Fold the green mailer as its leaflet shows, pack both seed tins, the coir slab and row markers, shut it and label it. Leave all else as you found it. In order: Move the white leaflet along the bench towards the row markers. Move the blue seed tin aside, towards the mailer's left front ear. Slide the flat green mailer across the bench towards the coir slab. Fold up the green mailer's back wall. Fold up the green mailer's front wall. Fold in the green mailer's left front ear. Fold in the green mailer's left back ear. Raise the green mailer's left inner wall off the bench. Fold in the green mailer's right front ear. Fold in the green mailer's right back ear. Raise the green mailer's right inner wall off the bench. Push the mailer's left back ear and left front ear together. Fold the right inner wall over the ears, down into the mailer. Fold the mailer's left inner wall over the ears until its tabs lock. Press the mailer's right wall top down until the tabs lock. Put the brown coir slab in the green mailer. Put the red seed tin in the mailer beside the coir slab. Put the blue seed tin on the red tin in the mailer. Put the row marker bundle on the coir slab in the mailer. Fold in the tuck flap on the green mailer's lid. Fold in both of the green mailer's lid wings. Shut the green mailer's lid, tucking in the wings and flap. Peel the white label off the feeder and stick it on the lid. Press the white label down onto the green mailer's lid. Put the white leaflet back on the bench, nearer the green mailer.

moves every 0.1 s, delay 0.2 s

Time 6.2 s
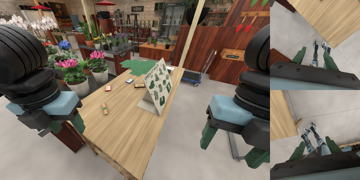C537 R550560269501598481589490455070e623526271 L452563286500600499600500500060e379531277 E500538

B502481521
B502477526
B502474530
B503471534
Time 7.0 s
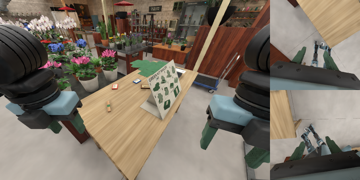C537 R550560269501598481589490455070e622526269 L452563286500600500600500500060e378531279 E500538

B504464543
B504464543
B504465542
B504466539
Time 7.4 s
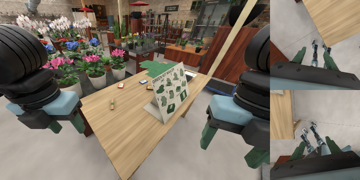C537 R550560269501598481589490455070e622526269 L452563286500600500600500500060e378531279 E500538

B503468537
B503470535
B503474531
B502478526
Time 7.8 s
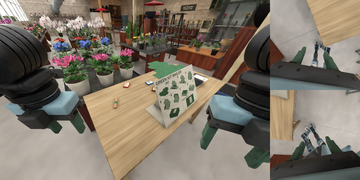C537 R550560269501598481589490455070e622526270 L452563286500600500600500500060e378531279 E500538

B502481522
B501485517
B501490512
B500495507
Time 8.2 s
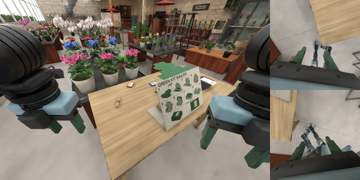C537 R550560269501598481589490455070e623526270 L452563286500600500600500500060e379531278 E500538

B500497503
B502496505
B504491510
B506484516
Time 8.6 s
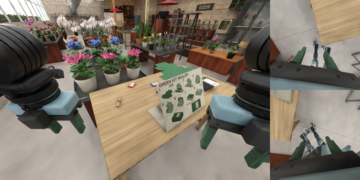C537 R550560269501598481589490455070e623526271 L452563286500600500600500500060e379531277 E500538

B508479522
B509475527
B511472531
B512469534
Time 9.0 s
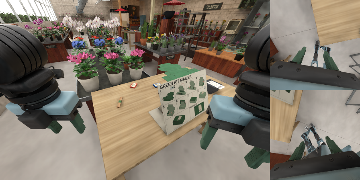C537 R550560269501598481589490455070e622526270 L452563286500600500600500500060e378531278 E500538

B513467537
B514466538
B514465538
B514465538
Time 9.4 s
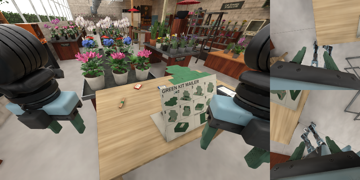C537 R550560269501598481589490455070e622526269 L452563286500600500600500500060e378531278 E500538

B513466537
B513469535
B512472532
B510475529
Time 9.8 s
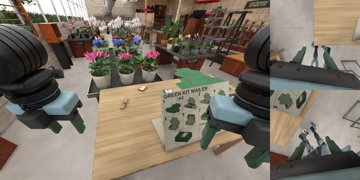C537 R550560269501598481589490455070e622526269 L452563286500600500600500500060e378531278 E500538

B508478524
B506483518
B504488513
B502494507
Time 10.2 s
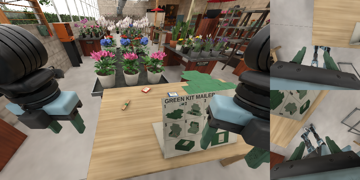C537 R550560269501598481589490455070e622526270 L452563286500600500600500500060e378531278 E500538

B502497503
B504495503
B507488506
B511481509
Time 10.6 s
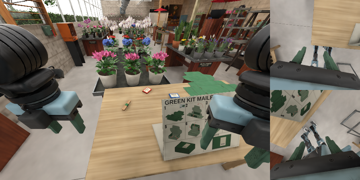C537 R550560269501598481589490455070e623526271 L452563286500600500600500500060e379531277 E500538

B515475512
B519471514
B521469515
B521467516
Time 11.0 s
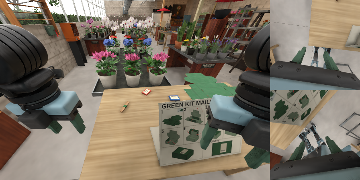C537 R550560269501598481589490455070e622526270 L452563286500600500600500500060e378531277 E500538

B521467517
B520469516
B518472514
B515476512
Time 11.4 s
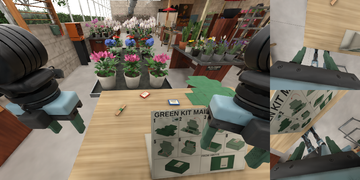C537 R550560269501598481589490455070e621526269 L452563286500600500600500500060e377531277 E500538

B512481510
B508487507
B504493503
hold
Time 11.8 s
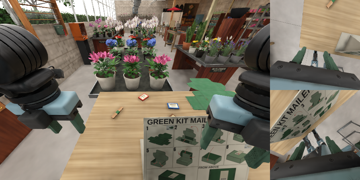C537 R550560269501598481589490455070e622526270 L452563286500600499600500500060e378531277 E500538

hold
hold
hold
hold
